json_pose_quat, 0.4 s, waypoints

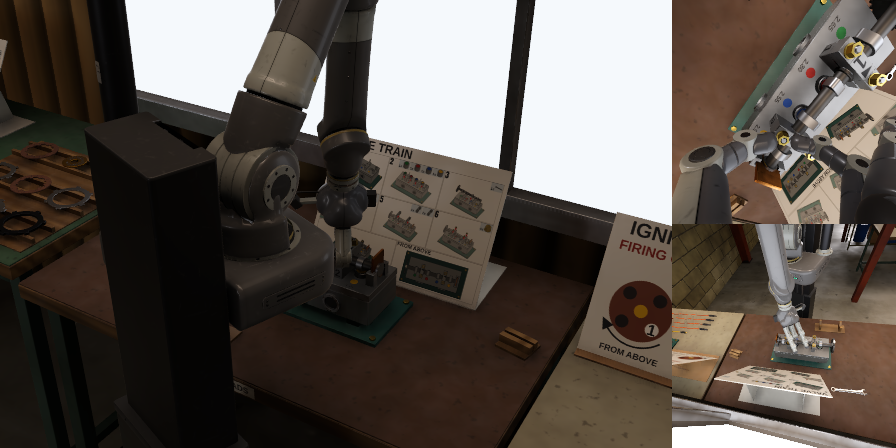R 371 172 157, 10 14 -99, 56 81 17, 15, tips 0 -20 158, 30 125 157, 0 18 160, -30 124 157. Base. Camera -540 -968 1078, 53 68 -51, 79 -62 0
{"arm": {"position": [0.371, 0.172, 0.157], "rotation": [0.025, 0.299, 0.950, 0.083], "gripper": 0.015, "thumb": [0.000, -0.020, 0.158], "index": [0.030, 0.125, 0.157], "middle": [0.000, 0.018, 0.160], "ring": [-0.030, 0.124, 0.157]}, "base": [0.000, 0.000, 0.000]}

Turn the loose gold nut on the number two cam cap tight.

{"arm": {"position": [0.371, 0.172, 0.158], "rotation": [0.021, 0.250, 0.964, 0.084], "gripper": 0.004, "thumb": [0.000, -0.017, 0.158], "middle": [0.000, 0.010, 0.160]}}
